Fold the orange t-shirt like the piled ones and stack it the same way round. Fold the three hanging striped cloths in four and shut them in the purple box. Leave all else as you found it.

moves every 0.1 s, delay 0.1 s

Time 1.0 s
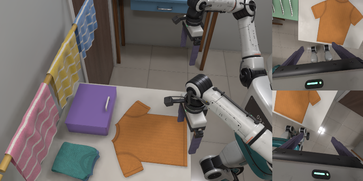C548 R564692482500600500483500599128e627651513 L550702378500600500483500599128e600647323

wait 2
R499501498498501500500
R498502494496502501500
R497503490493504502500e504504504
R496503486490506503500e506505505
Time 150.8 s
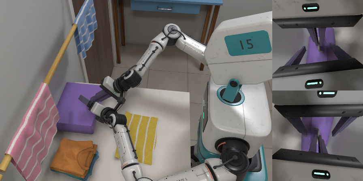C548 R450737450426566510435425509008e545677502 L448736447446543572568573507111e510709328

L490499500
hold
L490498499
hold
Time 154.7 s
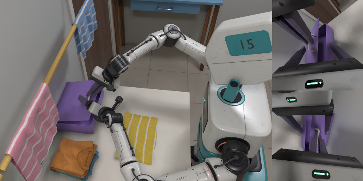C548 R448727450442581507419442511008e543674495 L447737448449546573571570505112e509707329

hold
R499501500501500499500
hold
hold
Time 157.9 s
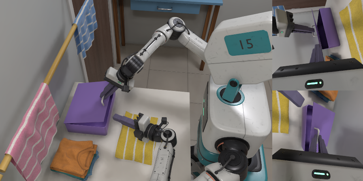C548 R464727448444582507418443510008e549669502 L479727418417518553515598490000e519716309

R501499500
R501499500
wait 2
R500498500
R499496500
R498493500 L499500501
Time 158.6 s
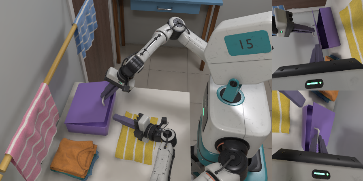C548 R464727448444583508418444510008e549669502 L479727418417518553515598490000e519716309

R496491500
R494488500500499501500
R491486501 L499499501
R489486501 L496499502
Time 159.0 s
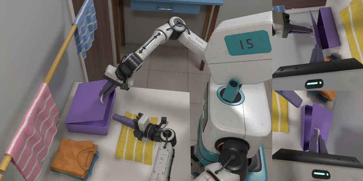C548 R462722449444582507418443510008e548668501 L479726419417518553515598490000e518715310

R488485501500500501500 L494499502
R487485501500500502500 L491498503
R487486501 L488497505
R486487502 L485496506
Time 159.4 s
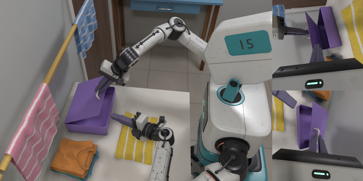C548 R458716449443582508419443510008e547666498 L475726420417518553515598490000e518715311

R485487502 L484495506
R486490502 L484495506
R488492502501500502500 L484495506
R490495501e500498496 L485495506
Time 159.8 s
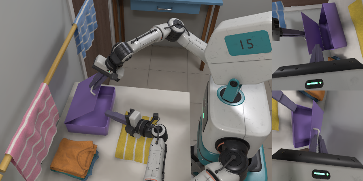C548 R452710450443582508419442510008e546666494 L468723423417518553515598490000e516713313

R491496501e500498496 L485495505
R494499501e500501499 L485495505
R496500501e500501500 L485495506
Re501500502 L485494507
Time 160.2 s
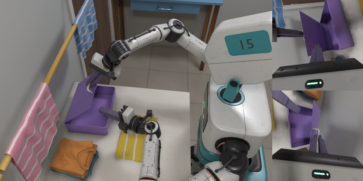C548 R449708450442581508420441510008e545665492 L462721425417518553515598490000e515711315

L485494506
L484494505
L485494505
L491496504
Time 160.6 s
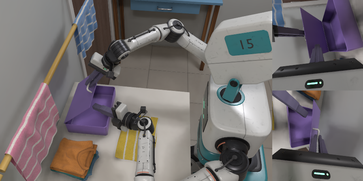C548 R449708450442581508420441510008e545665492 L455718428417518553515598490000e513709318

hold
hold
hold
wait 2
L499502500
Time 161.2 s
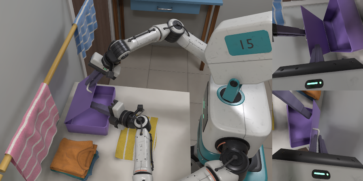C548 R449708450442581508420441510007e545665492 L454717429417518553515598490000e513709318

hold
hold
hold
R499503500499499501512
hold
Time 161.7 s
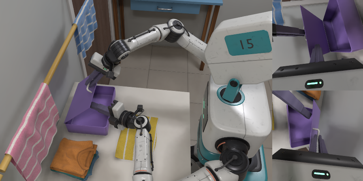C548 R449708450441580508420441510008e545665493 L453718429417518553515598490000e513709318

R499503501500500500500
hold
hold
hold
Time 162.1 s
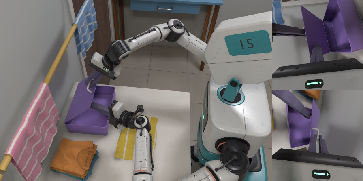C548 R449708450441580508420441510020e545665493 L453718429417518553515598490000e513709318

R500498499 L500499500
R501495499 L498498500
R503490499
R506485500 L499499501
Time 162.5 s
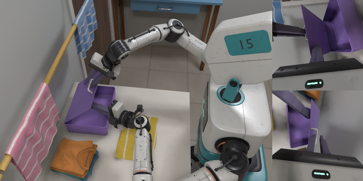C548 R449706450441580508420441510020e546665493 L453717429417518553515598490000e513709318

R509482499 L499499501
R511483498 L499499500
R515488500499501499500 L499498500
R520493502497504498500e510491508 L498498500
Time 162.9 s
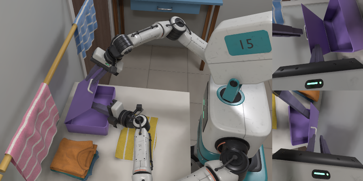C548 R453700450441580508420441511019e548661494 L452717429417518553515598490000e513709318

R525497504496506497500 L496497500
R530499504495506497500 L492495501
R532499505495506497500 L487492502
R533499504495506497500 L484490502
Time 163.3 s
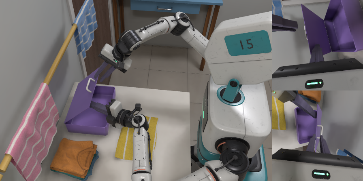C548 R465698451445583507420444521019e554659501 L450715429417518553515598490000e513707319

R532500502495508496500e512494511 L481489502
R529502500494511495500e510493506 L479490503
R528505499494512495500 L477492503
R528508498494513495500 L476493502e497491507
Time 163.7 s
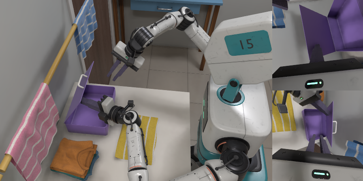C548 R479699452450586507421451537019e559656505 L441711430417518553515598490000e511704322

R528510497493513495500 L478495503
R528513498493513495500 L479496503
R528516498494513495500 L480499502
R527518497494513495500e506500507 L481500502
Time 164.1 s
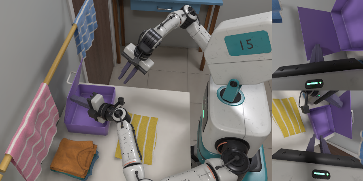C548 R492704451457590508428461557019e561657508 L431708432417518553515598490000e510702325

R528519497493512495500e506501508 L484500502
R528521497493512495500e505503509 L488500502
R527524497493513495520 L491501501
R527526497493513495500 L494501500
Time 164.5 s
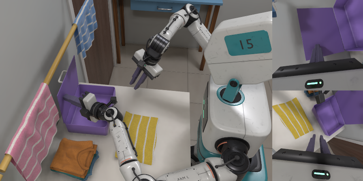C548 R504713449465593506438472574019e564658512 L424708433417518553515598490000e509702328

R521520498495510496500 L496501500
hold
R502502499
R500500500
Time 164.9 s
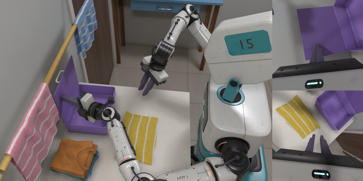C548 R511719449469595504446479582040e564659514 L423709433417518553515598490000e509702328

hold
hold
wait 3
L500499500
hold
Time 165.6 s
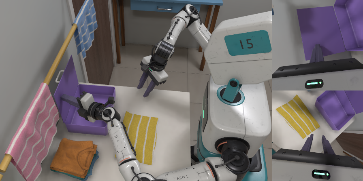C548 R511719449469595504446479582039e564659514 L423709433417518553515598490000e509702328

hold
hold
R500500500500501500500 L495500501
L490500502
L490500502
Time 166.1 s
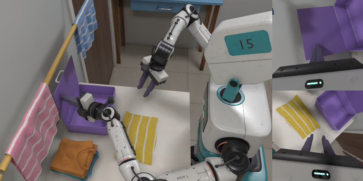C548 R511719449470595504447479582039e564659514 L422709433417518553515598491000e509701330

L493501500
R500500499499501500500
hold
R501501500 L504501499
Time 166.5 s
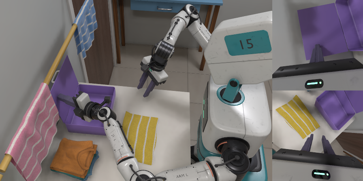C548 R511719448470595504447480583039e564659514 L419709433417518553515598490000e509701330

R501501500 L509501497
R500501499 L514501495
R500501499500501500500 L517501493499500500500
R501501499 L519503493495504498500
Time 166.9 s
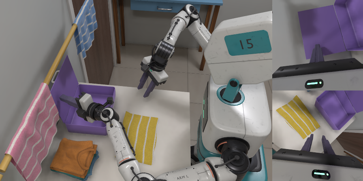C548 R511720448470595504448480583039e564659514 L424709432417518553515598490000e510702326

L520504493491507496500
R501500499 L522504492489509495500
R501501499500501499500 L524507492488509494500
R501501499 L526508492488509494500
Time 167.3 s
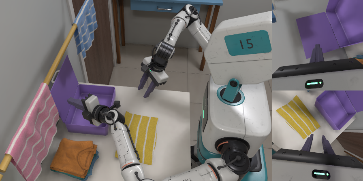C548 R512720448470595504449480583039e564659513 L435711428426532559519594473000e513693318

R501501499499501500500 L526509492488509494500e509473488
R502502497498504499500 L526509492488509493500
R503503496498507498500 L527509493488509493500
R505505494498508498500 L527511494488509494500
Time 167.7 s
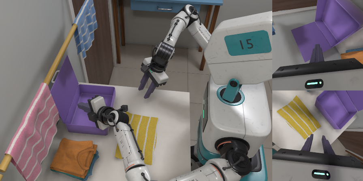C548 R512721447472596504452483586039e563659512 L445715424436547561522587456000e517682313

R508507492498508497500 L528511495488510494500
R510509490498508497500 L530511495488510494500
R510510488498509498500e496495492 L532511495488510494500
R510511487497508498500e496495491 L532512495488509494500
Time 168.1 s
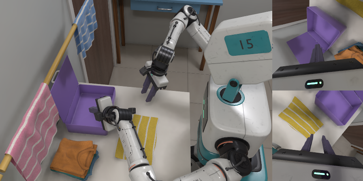C548 R517725442476597504465487593039e561658509 L460720422452565558521573435000e519678312

R511511486497508497500 L531513495487509493500
R510512485498508497500 L530513496487510493500
R509512485498508497500 L527513496488510494540e499493507
R508512485497508497500 L523514496488509494500e498493510
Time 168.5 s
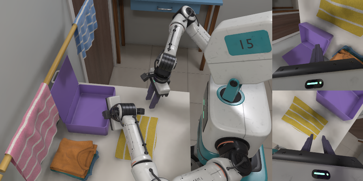C548 R521730436481598504476492597039e558657504 L473726419466580550516558420000e519675314

R506512486497508498500 L520514497488509494500e496494514
R504512484498509498500 L516514498488509494500
R503512482498509497500 L514514498488509494500
R502513481498509497500 L513516499488509494500
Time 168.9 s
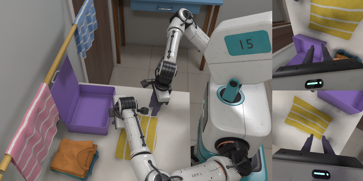C548 R523735430484599503488495599039e553658498 L480731418479589540510543410040e516673321

R502513479498509498500 L512516499489509494500
R501513478499509498500 L510516498489509494500
R501514478499509498500 L509516498488509495500
R501514479498510498500 L508517499488509495500
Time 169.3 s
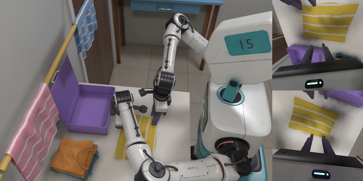C548 R524741420488599503502497600039e548659489 L485738418492596525499525403040e513674330

R500514482498510497500e492503482 L508516500489509494500
R500513485498509497500 L506515500489509494500
R500512488498508498500 L504515499489508495500
R500512492499505499500 L502515499491506497500
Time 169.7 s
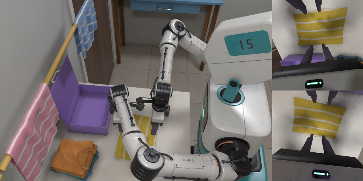C548 R524747413493600502517499599039e544661482 L488746417503600508487509401040e511676342

R499512495 L501515500495504498500e498504514
R499511497 L501514500497503499500e499503509
R500510498 L501512500497502499500
R500506499 L500508500
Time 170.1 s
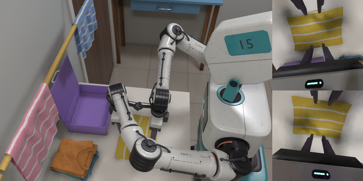C548 R524753410493600502520500598039e542663480 L489753417507600499481500402040e510679348

hold
L500500500500500500500
hold
R500501500 L500501500
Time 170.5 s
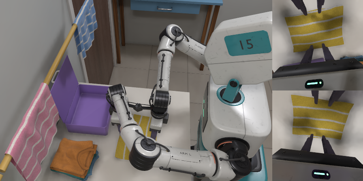C548 R523753410493600502520500598039e542663479 L489753417507600498480500402040e510679348

R500507500 L499506499
R500512500 L498512499
R500513499 L498513500
R501511499 L499511500
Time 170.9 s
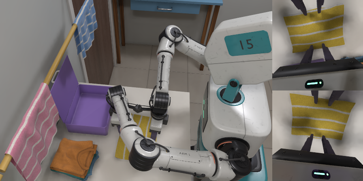C548 R523757410493600502520500598039e541665479 L488757417507600498480500402040e509681348

R501509500 L500509500
R500507500 L500507500
R499505500 L500505500
R499504500 L500504500
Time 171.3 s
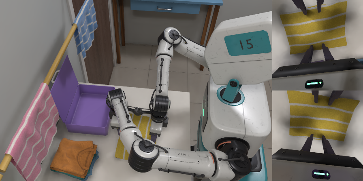C548 R524760410493600502520500598039e540667478 L488761417507600498480500402040e509683348

hold
R500501500
R500500500500500500493 L500501500500500500492
hold
hold
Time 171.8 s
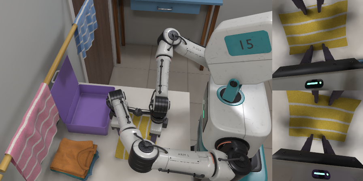C548 R524761410493600502520500598039e540667478 L488761417507600498480500402040e509683348

R500500500500500500504
hold
hold
R500500500500500500493 L500500500500500500494
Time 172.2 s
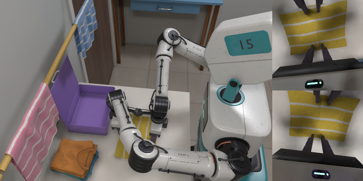C548 R524761410493600502520500598033e540667478 L488761417507600499480500402032e509683348

hold
R500500500500500500492
hold
R500500500500500500494 L500501500500500500493
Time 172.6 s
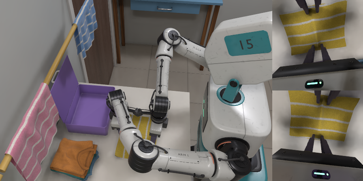C548 R524761410493600502520500598026e540667478 L488761417507600499480500402026e509683348

hold
hold
hold
R500501500500500500493 L500500500500500500493
hold
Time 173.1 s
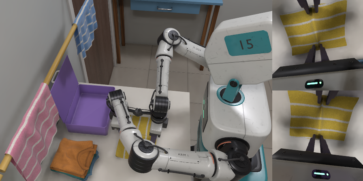C548 R524761410493600502520500598013e540667478 L488761417507600499480500402013e509683348

hold
hold
R500500500500500500496 L500501500500500500496
hold
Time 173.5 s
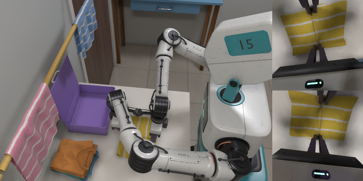C548 R524761410493600502520500598007e540667478 L488761417507600499480500402007e509683348

hold
hold
hold
hold
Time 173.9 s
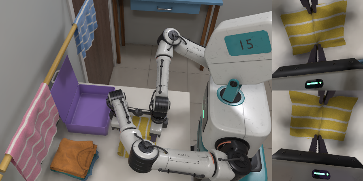C548 R524761410493600502520500598007e540667478 L488761417507600499480500402007e509683348

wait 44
R499500501500500500495 L500500500500500500495
hold
R500501500
hold
hold
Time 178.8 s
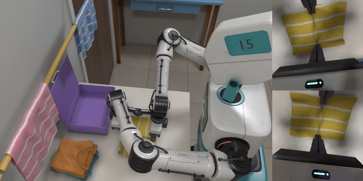C548 R524761410493600501520500598002e540667478 L488761417507600499480500402002e509683348

R500500500
hold
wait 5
R500495500 L500496500
R500491500 L500491500e501493501
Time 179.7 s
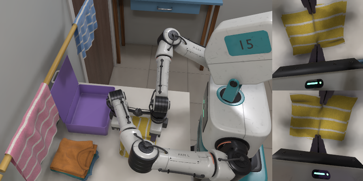C548 R524761410493600502520500598002e540667478 L488761417507600499480500402002e509683348

R500489500 L500488500e502490501
R500488500 L500488500
R500488500 L500489500
R500490500 L500490500
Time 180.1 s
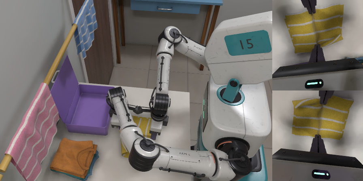C548 R523756410493600501520500598002e541665479 L489756417507600499480500402002e510680348

R500494500 L500494500
R500498500
hold
L500500500
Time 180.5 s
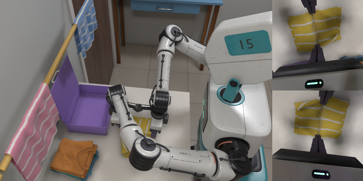C548 R524754410493600501520500598002e542664480 L488754417507600499480500402002e510679348

hold
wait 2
R498504501 L497504500
R495507501 L495507501
R494509501e499502499 L494509501
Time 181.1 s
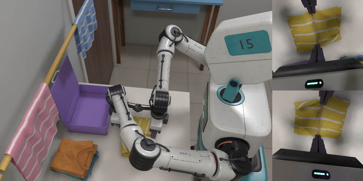C548 R523755410493600502520500598002e541665480 L488755417507600499480500402002e509680348

R496508501 L495508501
R497508500 L497508501
R498508500 L498508501
R498508500 L499508500
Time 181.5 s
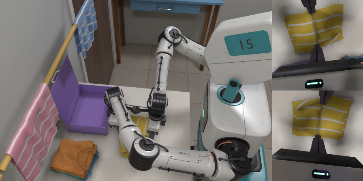C548 R521758411494600502520500598002e540666479 L486759418507600499480500402002e509682349

R498507500 L499507500
R499504500
R500501500500500500512 L500501500500500500512
L500500500
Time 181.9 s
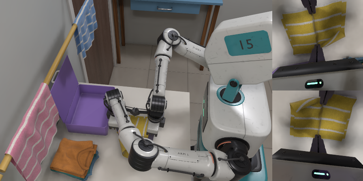C548 R520761411493600502520500598002e540667478 L486761418507600499480500402002e509683349

hold
hold
hold
hold
